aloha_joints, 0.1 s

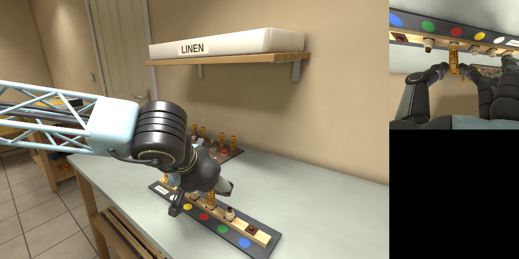R joints 25 -6 -2 109 39 59 -158, 612 -111 95, 55 33 -77, -45 89 5, 20, tips 0 -24 176, 30 110 168, 0 19 179, -30 110 168. Torso joints 78. Camera 358 -481 416, 48 81 -33, 85 -52 -5
[0.431, -0.110, -0.035, 1.908, 0.679, 1.035, -2.754, 0.13, 0.000, -0.024, 0.176, 0.030, 0.110, 0.168, 0.000, 0.019, 0.179, -0.030, 0.110, 0.168, 0.078]

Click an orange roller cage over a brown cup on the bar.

[0.431, -0.110, -0.035, 1.906, 0.680, 1.035, -2.754, 0.03, 0.000, -0.021, 0.176, 0.030, 0.114, 0.165, 0.000, 0.016, 0.178, -0.030, 0.114, 0.165, 0.078]
